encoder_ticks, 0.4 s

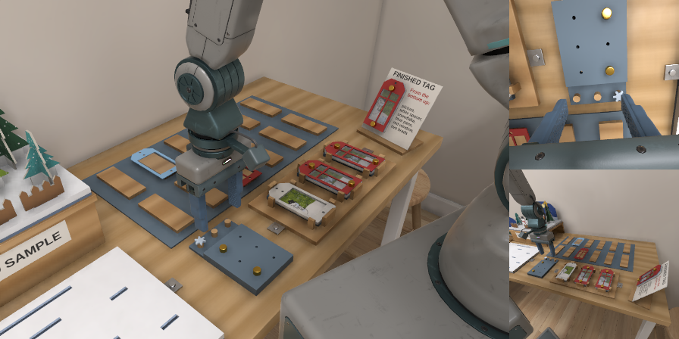R joints -29 34 -2 128 1 19 7, 406 179 59, 0 -1 -100, -33 94 -1, 64. Torso joints 561. Base. Camera -57 378 496, 71 -40 -58, -49 -87 1
1719,2432,2030,3501,2063,2261,2126,64,561,0,0,2048

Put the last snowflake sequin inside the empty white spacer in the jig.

1667,2463,2028,3462,2073,2266,2167,64,561,0,0,2048
